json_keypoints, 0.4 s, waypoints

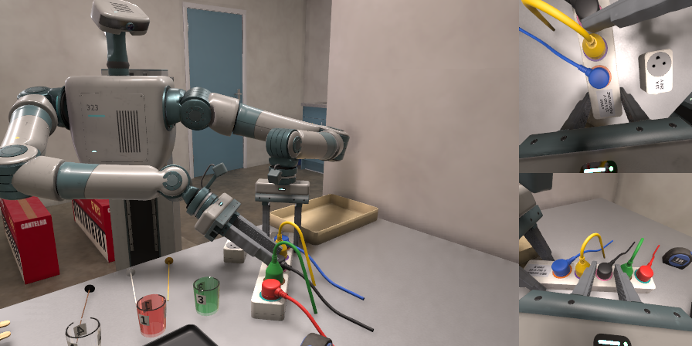R 524 460 67, 19 82 -55, 97 -23 0, 41. L 379 488 17, 7 -1 -100, -15 -99 0, 62. Camera 1252 425 438, -97 1 -26, 1 100 0
{"right": {"points": [500.6, 362.5, 132.4, 494.2, 467.3, 66.9, 553.3, 453.3, 66.8]}, "left": {"points": [371.0, 488.7, 136.9, 372.5, 447.2, 17.1, 385.1, 528.0, 17.2]}}

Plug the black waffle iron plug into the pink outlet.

{"right": {"points": [486.0, 292.3, 196.8, 479.5, 397.2, 131.4, 538.6, 383.2, 131.3]}, "left": {"points": [389.5, 511.7, 137.8, 390.0, 476.2, 17.7, 403.5, 546.5, 18.3]}}
